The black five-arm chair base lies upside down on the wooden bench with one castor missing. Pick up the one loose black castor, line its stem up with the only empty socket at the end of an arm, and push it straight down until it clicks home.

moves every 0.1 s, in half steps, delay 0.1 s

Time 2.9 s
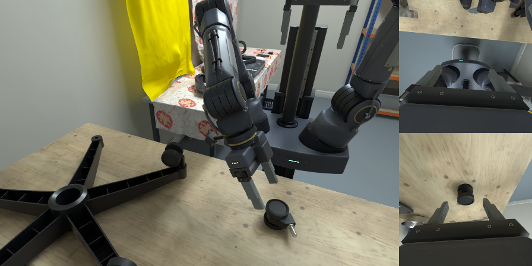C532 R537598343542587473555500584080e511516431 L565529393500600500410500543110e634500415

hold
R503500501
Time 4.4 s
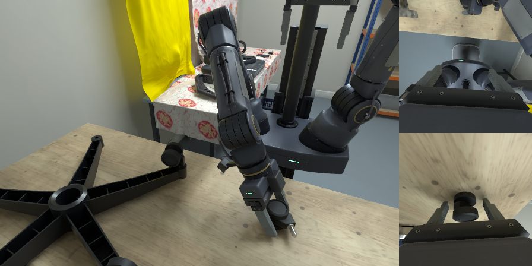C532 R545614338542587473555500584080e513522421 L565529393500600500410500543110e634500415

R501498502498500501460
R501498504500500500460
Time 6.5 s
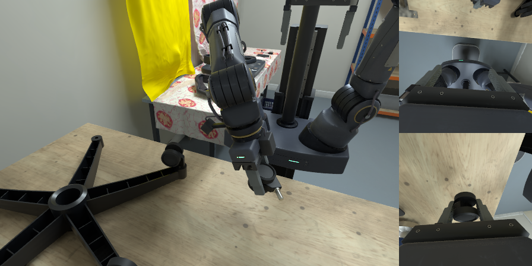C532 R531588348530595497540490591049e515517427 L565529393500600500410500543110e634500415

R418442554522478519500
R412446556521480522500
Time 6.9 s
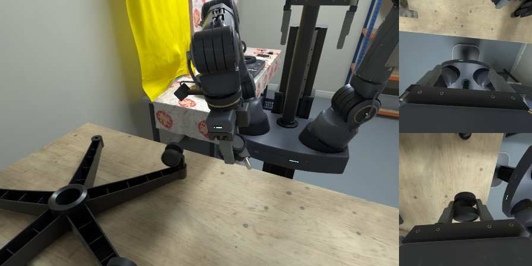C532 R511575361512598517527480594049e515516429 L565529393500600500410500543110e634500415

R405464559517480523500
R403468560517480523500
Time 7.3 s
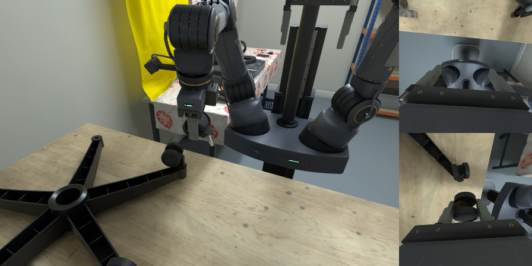C532 R493569372496596528519473594049e513514432 L565529393500600500410500543110e634500415

R398482559514482525500
R400486559514480525500
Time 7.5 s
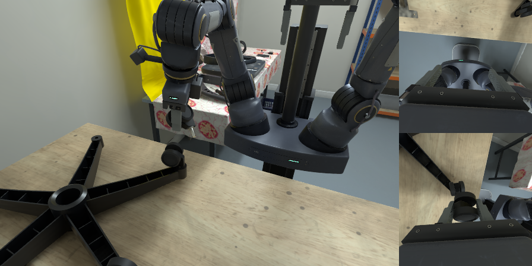C532 R482567378486594532515470594049e512513435 L565529393500600500410500543110e634500415

R398488559512480526500
R400492559510480526500
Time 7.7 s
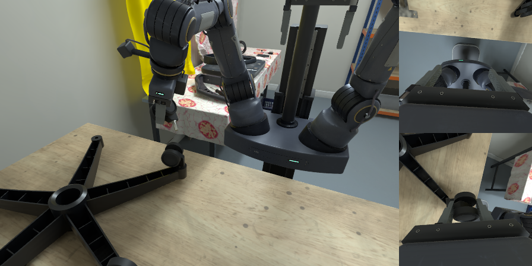C532 R471566384475590535511467594049e511511439 L565529393500600500410500543110e634500415

R400496557510480526500
R403502554508482527500
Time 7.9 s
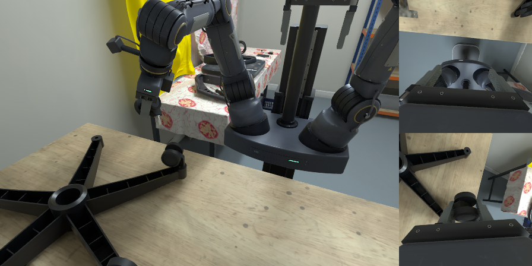C532 R460565390464586536508464593049e510510443 L565529393500600500410500543110e634500415

R401506554509480529500
R401510556507480529500
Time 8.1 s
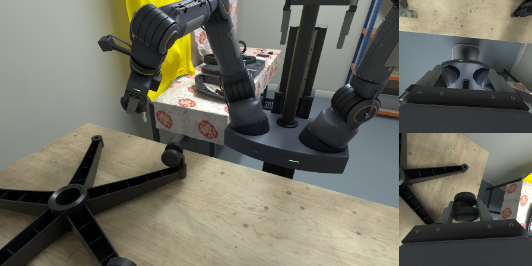C532 R450566396454581536505462592049e509509447 L565529393500600500410500543110e634500415

R403516554505478530500
R406522550506478532500
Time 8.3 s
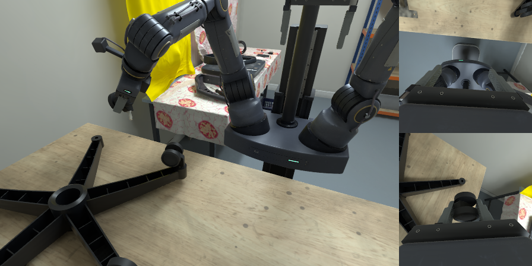C532 R439567402442574534502460591049e508508451 L565529393500600500410500543110e634500415

R407532548504476535500
R412540544503474535500e486500525
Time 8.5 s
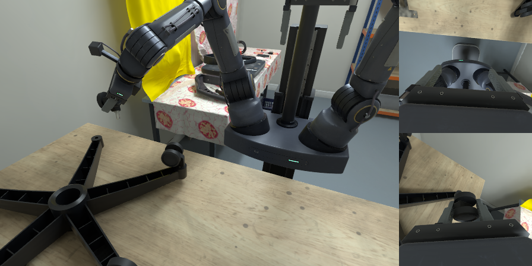C532 R428570407431566531500457590049e507507454 L565529393500600500410500543110e634500415

R419552541500474539500
R434560533498476535500
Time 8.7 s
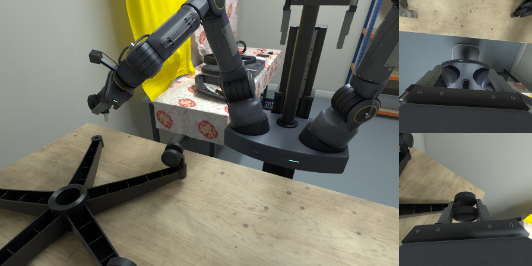C532 R419575412420556524497456590049e505508456 L565529393500600500410500543110e634500415

R459558522497482520500
R481546511498492507500
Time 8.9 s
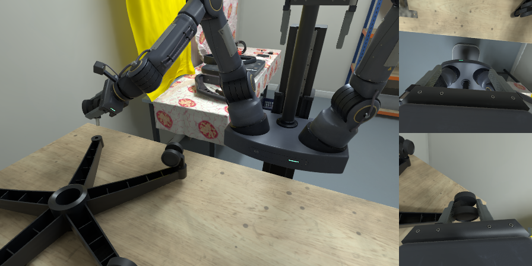C532 R412581415413546517495456590049e504509454 L565529393500600500410500543110e634500415

R493524505
hold
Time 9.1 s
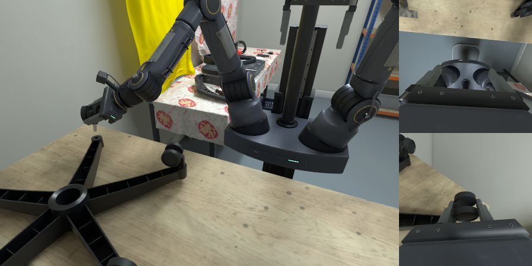C532 R410586416412545515493456590049e503510452 L565529393500600500410500543110e634500415

hold
hold
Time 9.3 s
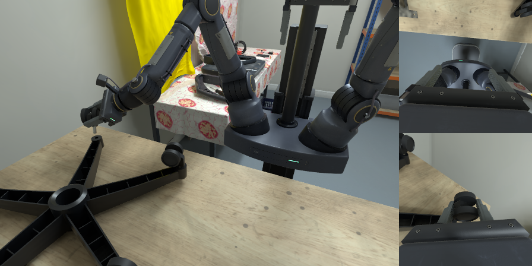C532 R410586416412545515493456590049e503510452 L565529393500600500410500543110e634500415

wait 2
R504496500
hold
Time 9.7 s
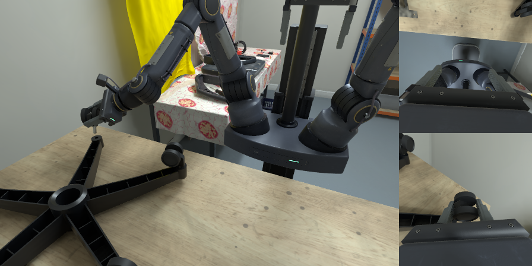C532 R410586416412545515494456590049e503510452 L565529393500600500410500543110e634500415

hold
hold
R502502499
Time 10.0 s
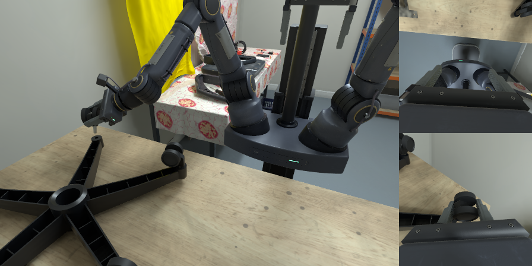C532 R410586416412545515494456590049e503510452 L565529393500600500410500543110e634500415

R503506497
R505508496
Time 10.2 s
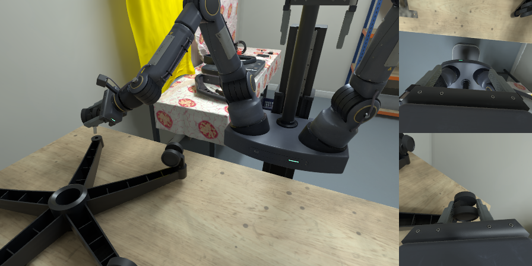C532 R410587416412545515494456590049e502510451 L565529393500600500410500543110e634500415

R506508498
R504508499
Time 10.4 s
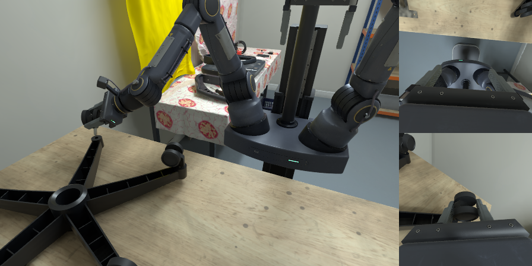C532 R411588415412545515494456590049e502511450 L565529393500600500410500543110e634500415

R502506499
R502506499
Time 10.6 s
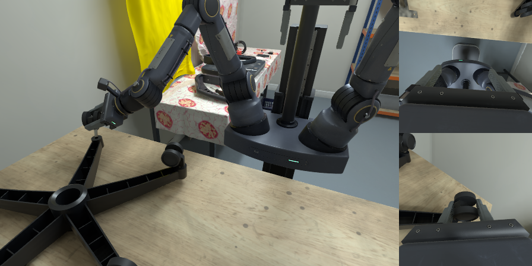C532 R411589415412545515494456590049e502511450 L565529393500600500410500543110e634500415

R503504497
R503502490
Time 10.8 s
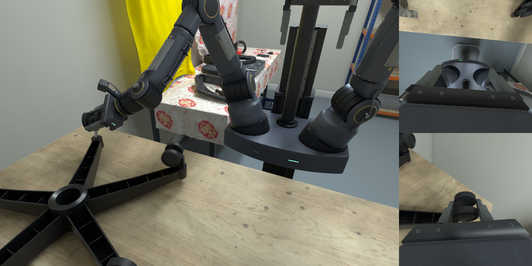C532 R411590415412545515494456590049e502511449 L565529393500600500410500543110e634500415

R504500483
R505504479
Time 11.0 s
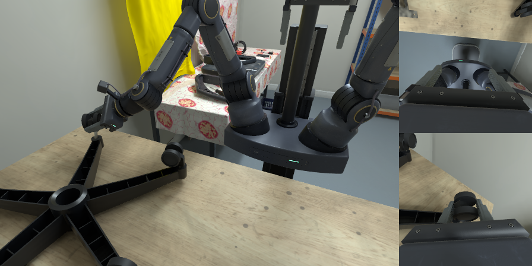C532 R411590413412545515494456590049e502512448 L565529393500600500410500543110e634500415

R504506477
R503506480
